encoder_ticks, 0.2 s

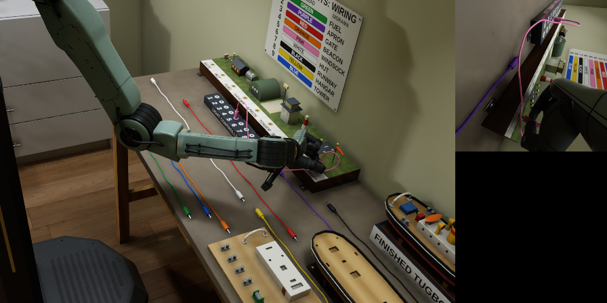R joints 41 25 75 60 -70 -144, 712 -310 68, 84 -29 -46, 30 95 -6, 0, tips 23 43 128, 25 66 130, 8 54 76, -14 52 68. Torso joints 614. Base. Camera -91 -1141 916, 41 69 -60, 89 -44 10
2518,2331,2905,2732,1246,404,0,23,43,128,25,66,130,8,54,76,-14,52,68,614,0,0,2048

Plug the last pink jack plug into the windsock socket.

2521,2320,2916,2731,1242,406,0,27,58,121,29,51,120,8,53,76,-14,51,68,613,0,0,2048
